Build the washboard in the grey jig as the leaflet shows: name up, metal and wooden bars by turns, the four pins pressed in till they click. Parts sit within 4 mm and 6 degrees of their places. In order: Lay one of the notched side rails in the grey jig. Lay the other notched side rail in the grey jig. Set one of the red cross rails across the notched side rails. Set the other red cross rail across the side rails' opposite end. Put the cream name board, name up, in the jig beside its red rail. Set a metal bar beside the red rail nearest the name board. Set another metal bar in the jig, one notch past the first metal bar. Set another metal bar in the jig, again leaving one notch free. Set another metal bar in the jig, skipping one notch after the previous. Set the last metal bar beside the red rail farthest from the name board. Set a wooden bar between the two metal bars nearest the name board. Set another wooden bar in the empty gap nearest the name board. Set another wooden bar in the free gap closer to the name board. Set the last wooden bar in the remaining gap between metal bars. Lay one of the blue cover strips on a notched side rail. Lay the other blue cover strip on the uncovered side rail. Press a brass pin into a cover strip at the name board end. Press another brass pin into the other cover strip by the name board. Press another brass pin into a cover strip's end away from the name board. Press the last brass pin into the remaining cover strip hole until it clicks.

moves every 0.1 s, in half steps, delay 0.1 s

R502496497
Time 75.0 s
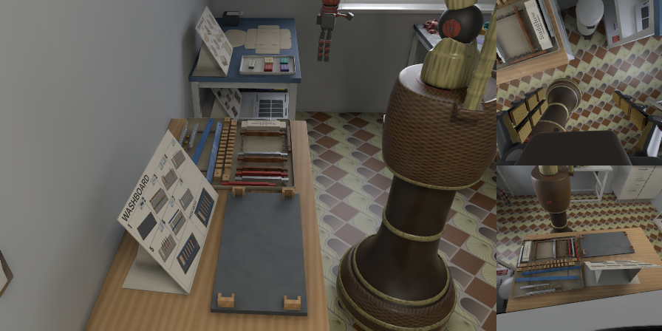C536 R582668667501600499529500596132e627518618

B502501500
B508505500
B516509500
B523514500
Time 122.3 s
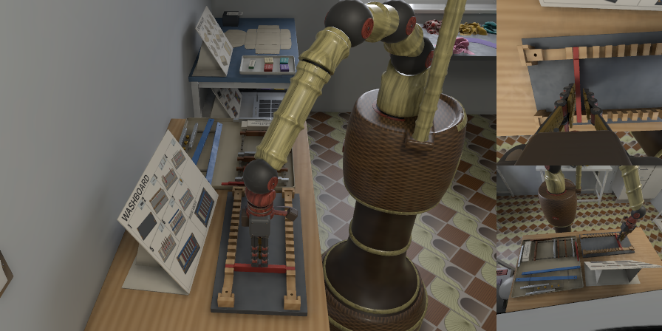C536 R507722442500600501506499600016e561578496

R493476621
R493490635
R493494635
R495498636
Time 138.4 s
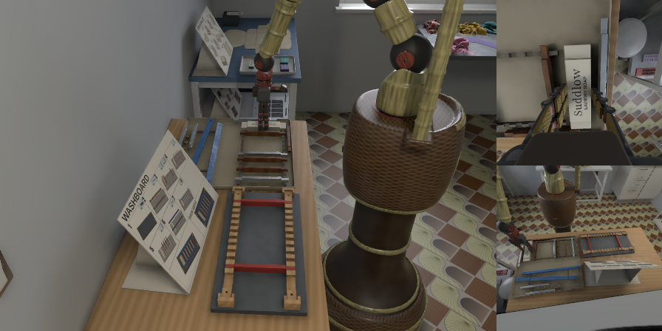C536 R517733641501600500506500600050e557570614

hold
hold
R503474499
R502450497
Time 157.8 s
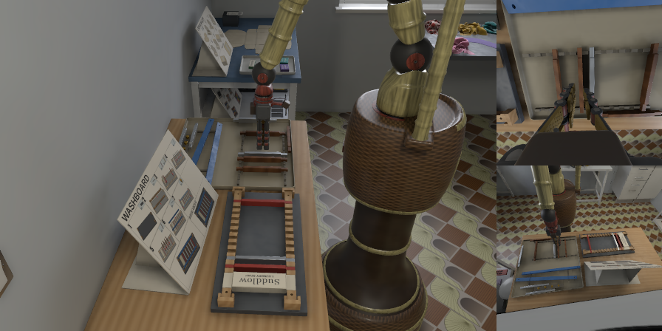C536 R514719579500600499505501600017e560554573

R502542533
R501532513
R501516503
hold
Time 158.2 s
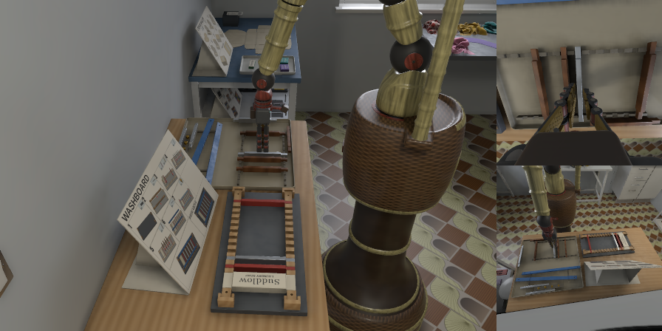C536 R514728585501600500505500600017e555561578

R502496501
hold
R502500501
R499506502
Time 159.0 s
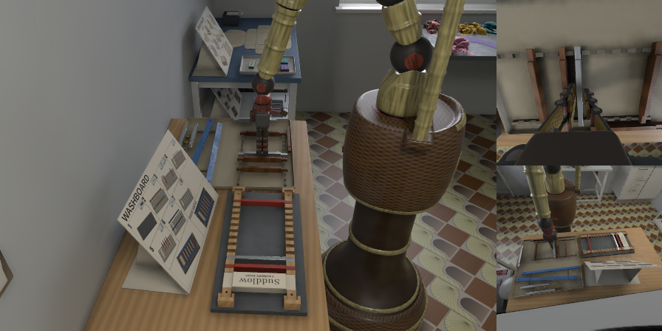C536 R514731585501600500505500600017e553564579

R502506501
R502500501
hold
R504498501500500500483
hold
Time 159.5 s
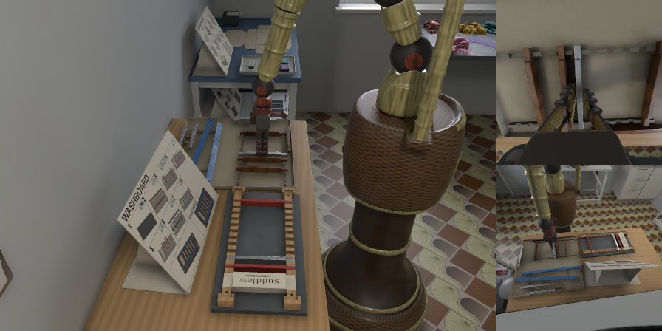C536 R514733585501600500505500600017e552566579

hold
R502496501
hold
hold
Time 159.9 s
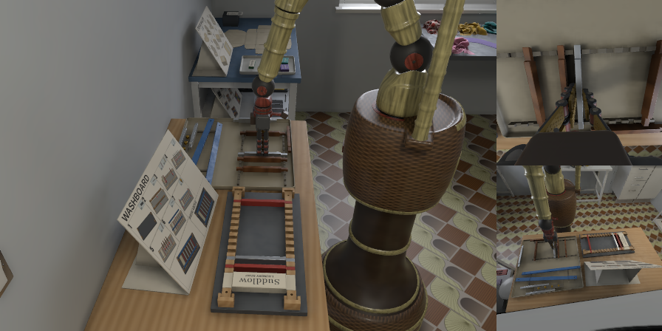C536 R514733585501600500505500600012e552566579

hold
hold
hold
hold
R502474501
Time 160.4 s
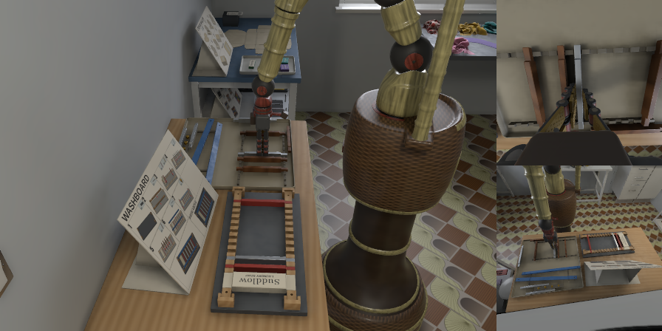C536 R514733585501600500505500600012e552566579

R501450498
R501428484
R503420463
R499430427
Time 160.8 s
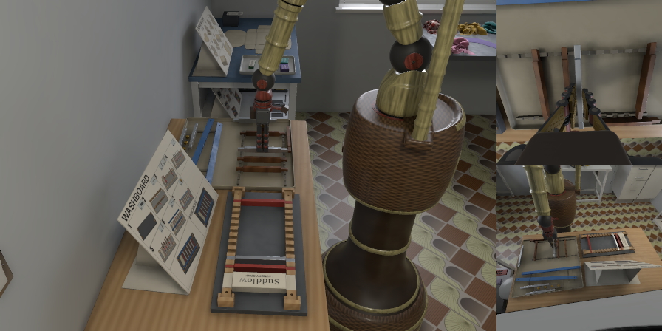C536 R514725584500600500505500600012e557559577

R496450394
R494474373
R492488365
R495498364
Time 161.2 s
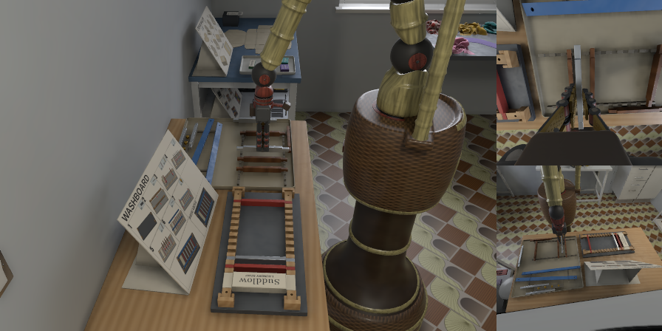C536 R513714564500600501505499600012e562551564

R497498365
R498496366
R497494365
R495496364
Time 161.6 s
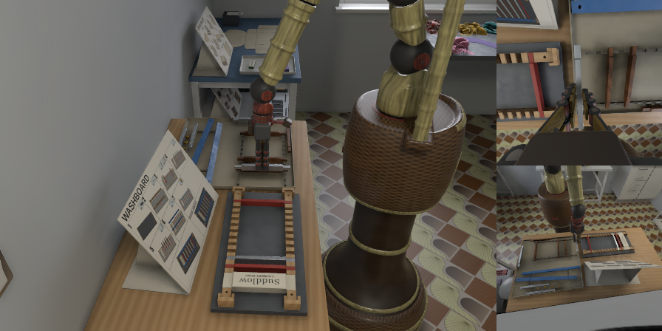C536 R512714535501600502505498600012e562553547

R493496363
R495498364
R497498365
R495496364
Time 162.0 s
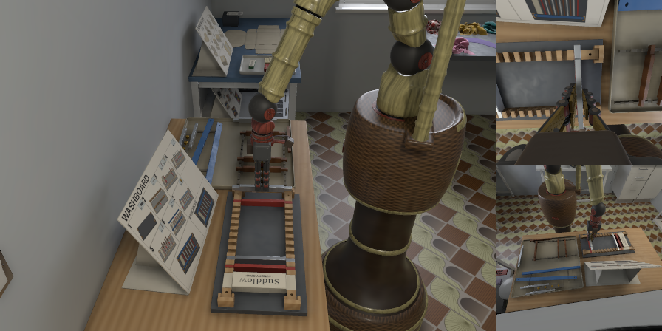C536 R510714506501600502505498600012e563557531

R494496366497502501500
R495500371
R498508381
R498520402
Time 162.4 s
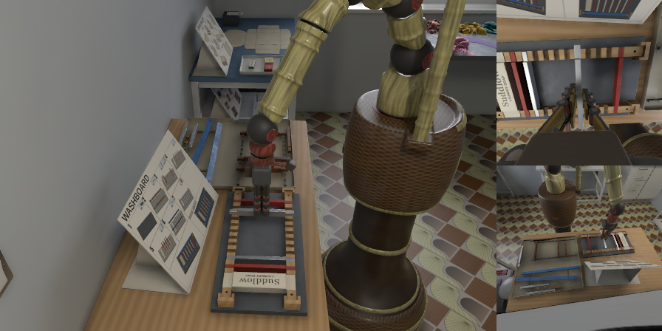C536 R509714477501600502506498600012e563563516

R499530427
R499534458
R500530483
R501516498
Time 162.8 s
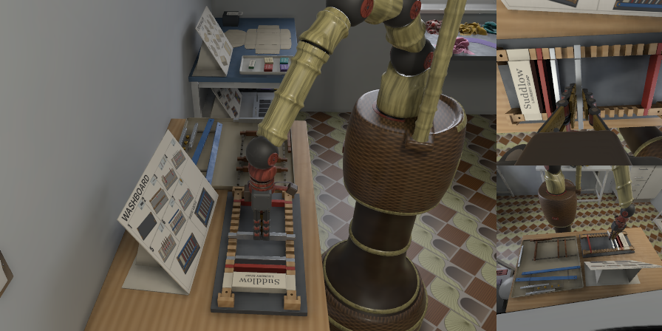C536 R508721461501600502506498600012e562572507

hold
R502496501
hold
hold
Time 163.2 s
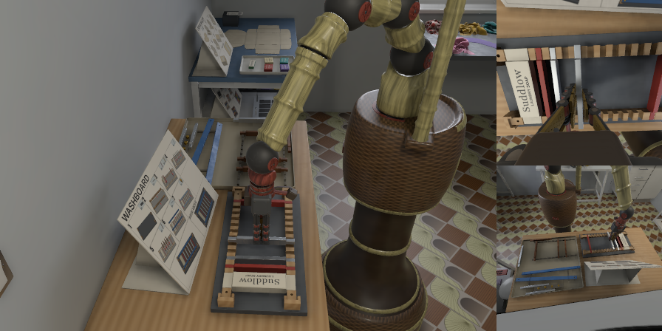C536 R508723460500600501506499600012e561574506

hold
R502500501
R502504504
R502508504
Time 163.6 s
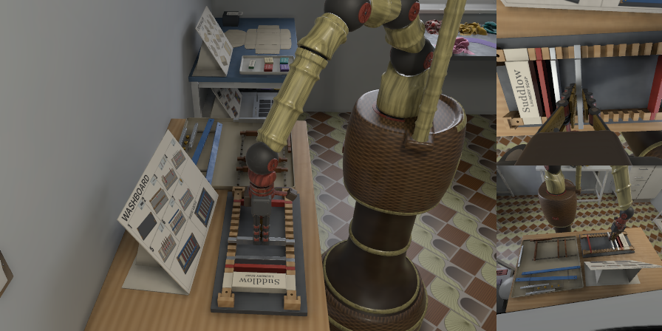C536 R508724460500600501506499600012e561574506

R502510501
R502512501
R502512501
R502510501
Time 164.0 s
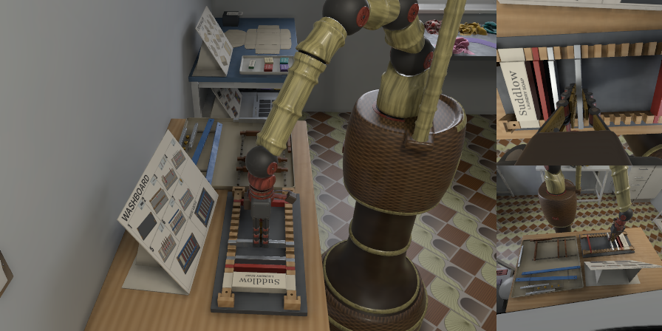C536 R508727461501600501506499600012e560576505

R504504501
R504500501
hold
R502496501
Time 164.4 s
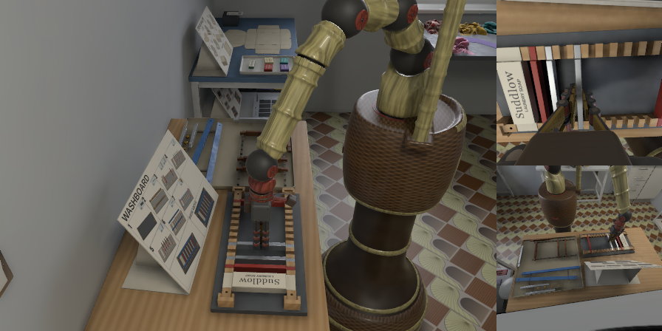C536 R508729461500600501506499600012e560578505

hold
R502496501500500500514
R502496501500500500505
hold
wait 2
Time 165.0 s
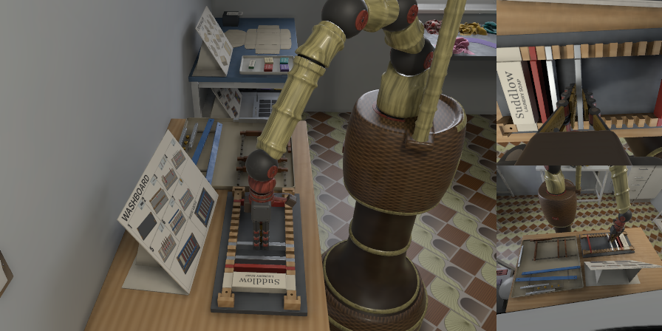C536 R508729460500600501506499600012e560578505

hold
hold
hold
R503474502
R501450510
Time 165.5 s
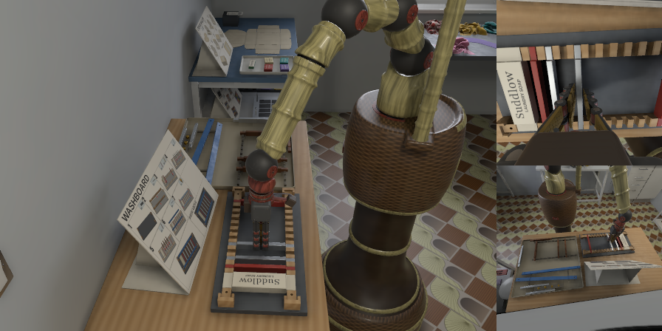C536 R508729461501600501506499600017e560578505

R488438535500496500500
R478446569500488500500
R464462601500482500500
R455480621500476500500
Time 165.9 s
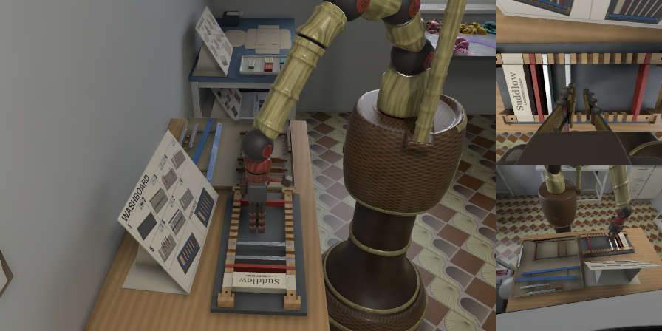C536 R504717470500600500500500600017e561569511

R454492630501472498500
R452496632503468499500
R452498632502466501500
R452496632502462501500
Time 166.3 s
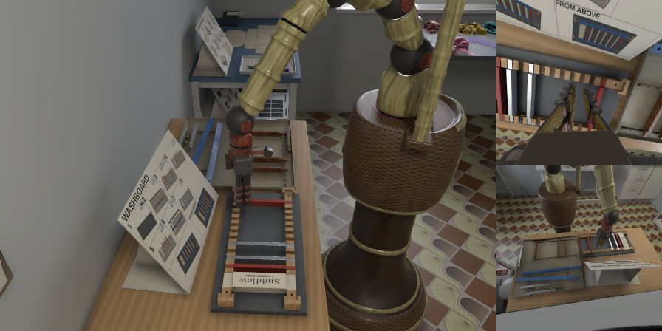C536 R493716498501600500479500598017e555566526

R452496632502460501500
R452496632502458501500
R452498632502456501500
R451496634502456501500
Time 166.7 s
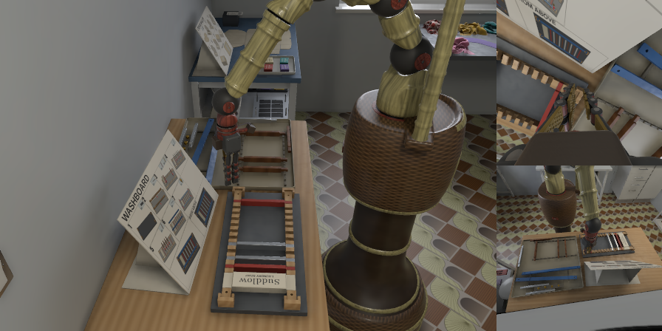C536 R483716526501600499451501587017e549565542

R451496634503456502500
R452496632503456502500
R452498632502454501500
R450496632502456501500
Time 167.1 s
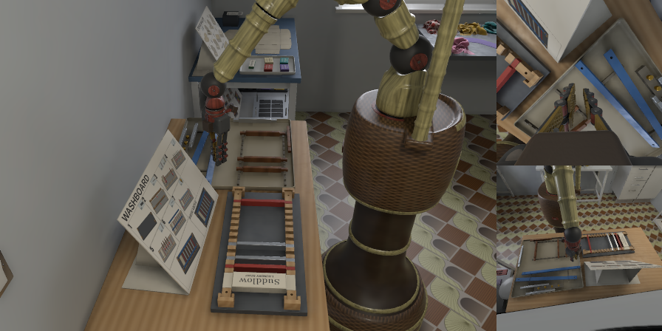C536 R472716554501600499425501567017e544568557

R451498634502458501500
R452496632502458501500
R452496632502460501500
R452496632503462502500
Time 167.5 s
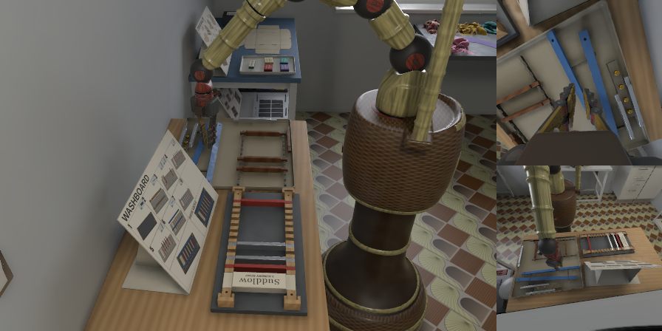C536 R461716582501600499408502540017e539574573

R452498632503466502500
R452498629502468501500
R454506626502472501500
R458516616502478501500
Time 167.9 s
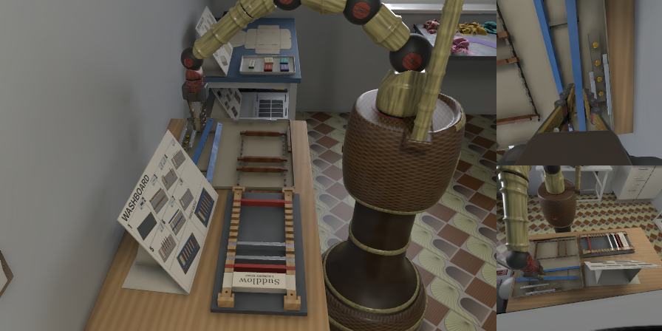C536 R449716609501600499401501516017e534584588

R469534590502484501500
R479546560501490503500
R490546529
R498534511
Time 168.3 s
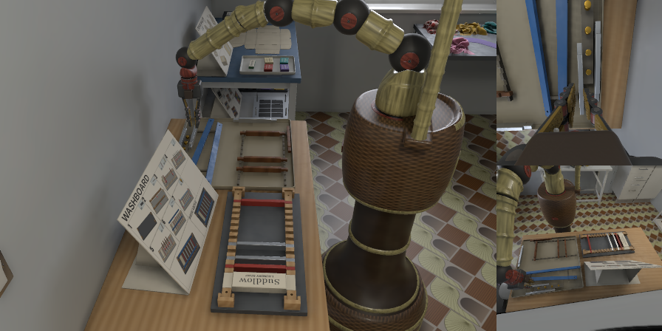C536 R443725627501600499400502505017e530600598

R502516501503500502500
hold
R501496498
hold
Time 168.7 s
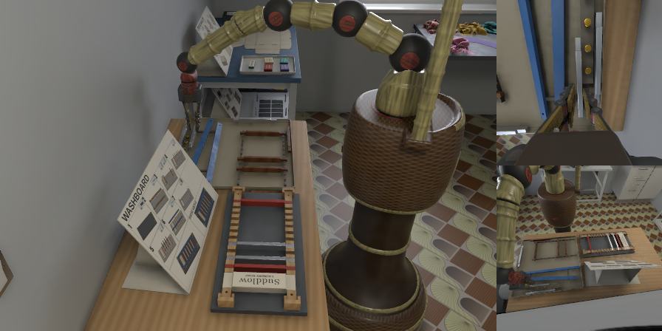C536 R442728628501600500400501505017e529604599

hold
hold
R502504501
R502512501
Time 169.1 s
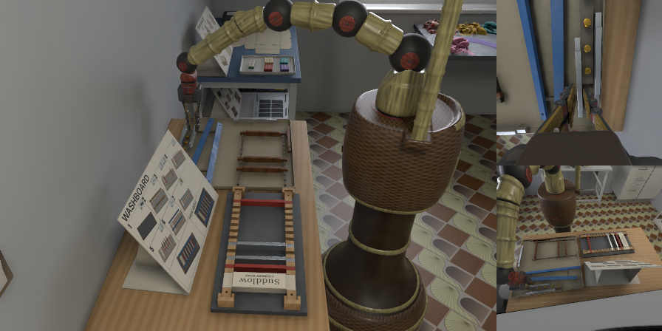C536 R442729627501600500400501505017e529604599

R503520502
R502518501
R503514502
R502504501
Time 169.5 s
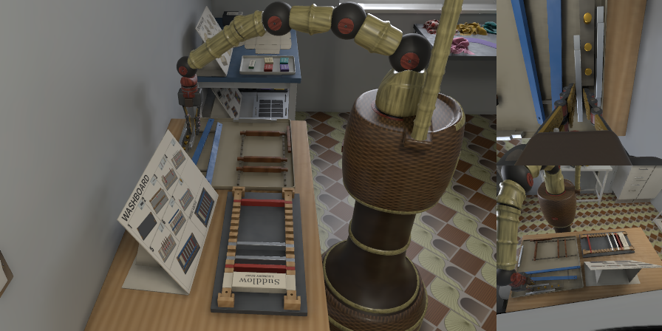C536 R442733628501600500400501505017e528608599

hold
hold
R506498499500500500483
hold
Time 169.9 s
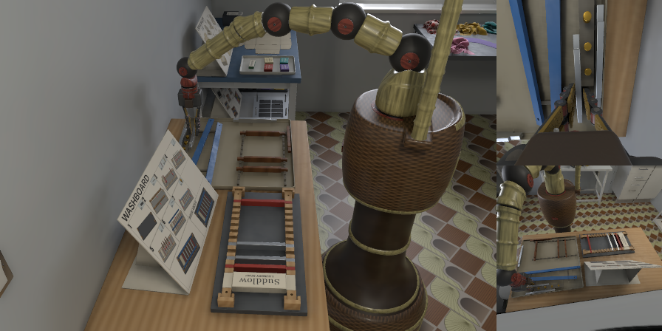C536 R442734628501600500400501505017e528609599

hold
hold
hold
hold
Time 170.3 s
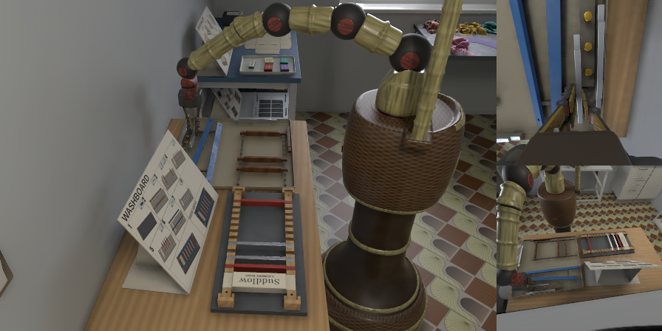C536 R442734628501600500400501505012e528609599

hold
hold
hold
hold
R502474501
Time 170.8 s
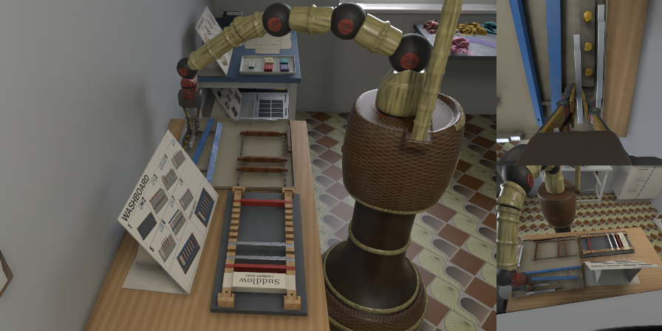C536 R442734628501600500400501505012e528609599

R506448499
R512424489499504502500
R528418473500508500500
R551428445500516500500
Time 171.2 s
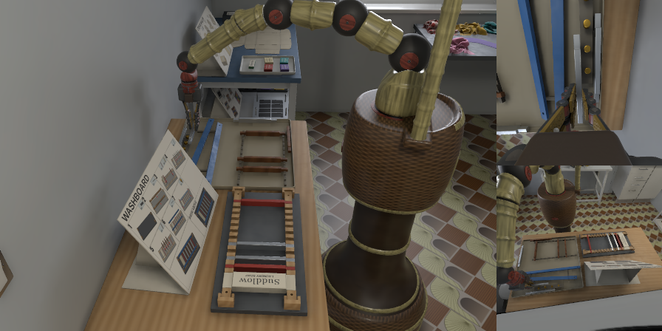C536 R443726627500600500400500506012e530600599

R573448416498524499500
R586470397498530499500
R587484392499536497500
R585496388498540496500
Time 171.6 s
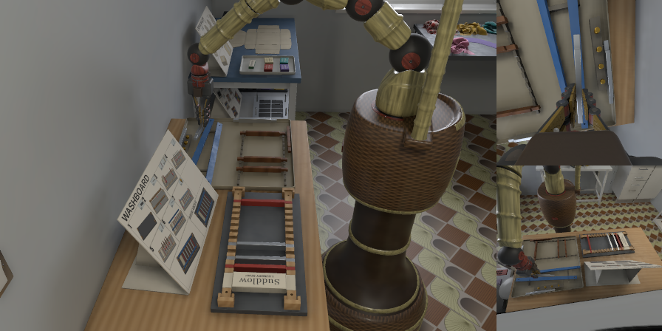C536 R457714611499600500403499522012e538578590

R583498387497542498500
R582498384498546499500
R581496383498548499500
R579498379498550499500
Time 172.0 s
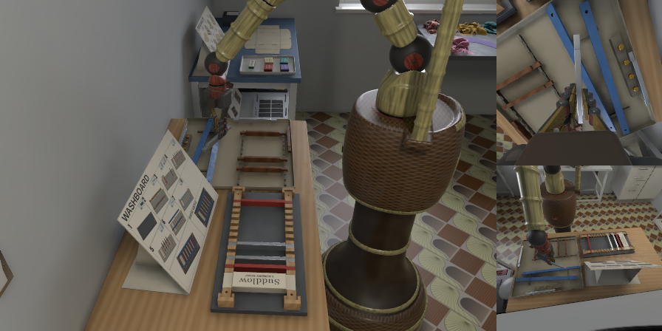C536 R474714587499600501414499552012e546566577

R574498379498550499500
R569498375497550498500
R566496373497550498500
R561496370498550499500
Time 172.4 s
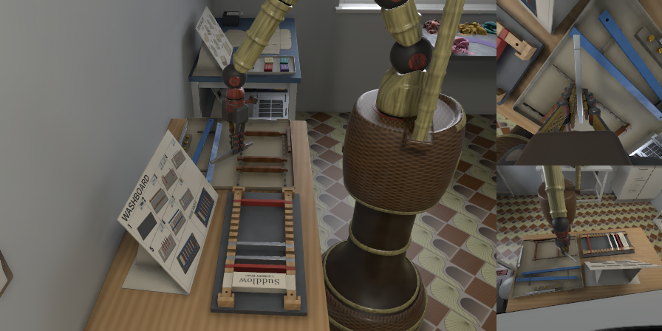C536 R490714561499600501439499579012e553559562

R558498368497548501500
R551498366496546499500
R547496365497544498500
R541494364498540499500
